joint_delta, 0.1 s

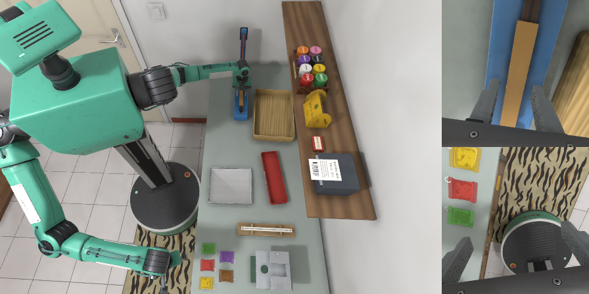R joints 50 3 -66 74 46 -96 61, 570 74 195, 0 0 -100, 0 -100 0, 110. L joints -50 9 81 80 51 -82 72, -212 708 99, 1 0 -100, 40 92 0, 40. Torso joints 866. Base. Camera 678 285 1229, -45 13 -88, 35 94 -4

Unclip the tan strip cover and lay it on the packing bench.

L509503493481494515493500 B500500500
